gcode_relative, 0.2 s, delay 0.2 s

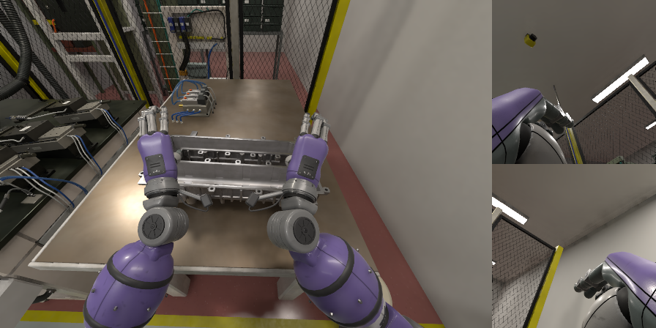R 475 -111 1144, 94 -14 -31, 27 -28 92, 96, tips 15 -12 123, 21 104 125, 4 106 125, -13 107 122. L 473 211 1153, 95 24 -18, -16 -14 -98, 96, tips 15 12 123, 21 -105 125, 4 -106 125, -12 -107 122. Base. Head 3 45. Camera 129 4 1395, 71 4 -70, 5 -100 0

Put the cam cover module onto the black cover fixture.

T1 G91 G1 X-31.8 Y7.5 Z-29.0 A-2.4 B1.2 C3.1 S96.0
T2 G91 G1 X-32.2 Y-14.3 Z-24.9 A3.8 B0.6 C-2.5 S96.0
